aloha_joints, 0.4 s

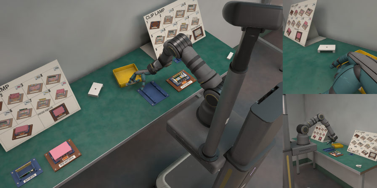R joints -7 56 -19 99 -83 -66 95, 500 110 64, -29 68 -68, 93 37 -2, 48, tips 12 -2 104, 13 81 106, 5 36 62. Torso joints 578. Base. Camera -338 738 1252, 50 -40 -77, -63 -77 -1
[-0.126, 0.980, -0.334, 1.726, -1.452, -1.145, 1.665, 0.60, 0.012, -0.002, 0.104, 0.013, 0.081, 0.106, 0.005, 0.036, 0.062, 0.578, 0.000, 0.000, 0.000]

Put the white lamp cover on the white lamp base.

[-0.268, 1.104, -0.266, 1.400, -1.560, -1.104, 1.838, 0.60, 0.012, -0.002, 0.104, 0.012, 0.081, 0.106, 0.005, 0.036, 0.062, 0.578, 0.000, 0.000, 0.000]
